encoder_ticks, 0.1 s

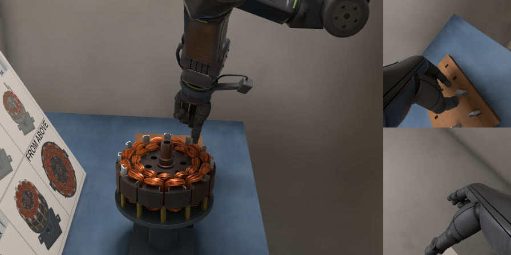R joints 4 0 -7 103 44 -14 50, 587 -85 389, 58 81 12, 81 -59 5, 81, tips 13 -10 103, 18 89 104, 3 90 105, -11 90 102, -24 88 86. L joints 69 11 -128 84 52 -25 13, 393 -20 73, 9 22 -97, -8 97 21, 11, tips 13 -23 104, 13 -56 105, 5 -36 62, -8 -34 55, -18 -32 50. Torso joints 916. Base. Camera 363 899 572, 3 -89 -46, -100 -7 6
2097,2046,1965,3225,2552,1888,2616,81,13,-10,103,18,89,104,3,90,105,-11,90,102,-24,88,86,2829,2177,595,3005,2638,1765,2198,11,13,-23,104,13,-56,105,5,-36,62,-8,-34,55,-18,-32,50,916,0,0,2048

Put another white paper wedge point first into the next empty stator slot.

2097,2045,1966,3226,2551,1886,2617,81,13,-10,103,18,89,104,3,90,105,-11,90,102,-24,88,86,2805,2179,610,2985,2638,1767,2170,10,13,-23,104,13,-57,106,5,-37,62,-8,-34,55,-18,-33,50,915,0,0,2048
